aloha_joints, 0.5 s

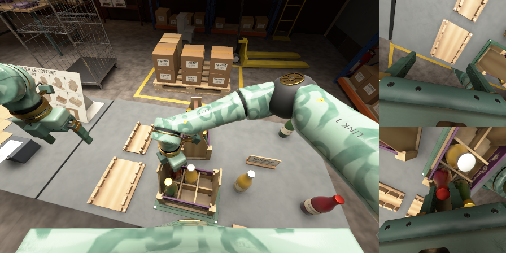R joints 85 -1 -112 95 -123 82 -48, 331 59 180, 0 0 -100, -84 -55 0, 27. L joints 101 80 -105 120 120 -101 71, 358 382 310, 0 0 -100, 0 -100 0, 110. Torso joints 463. Base. Head 0 52. Camera 106 1 694, 62 0 -78, 0 -100 0
[1.766, 1.390, -1.827, 2.093, 2.086, -1.765, 1.246, 1.00, 1.490, -0.012, -1.950, 1.658, -2.144, 1.428, -0.837, 0.25, 0.463, 0.000, 0.000, 0.000, 0.000, 0.900]

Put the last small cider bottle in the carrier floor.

[1.766, 1.390, -1.827, 2.093, 2.087, -1.765, 1.246, 1.00, 1.488, -0.014, -1.952, 1.653, -2.145, 1.426, -0.837, 0.37, 0.463, 0.000, 0.000, 0.000, 0.000, 0.900]
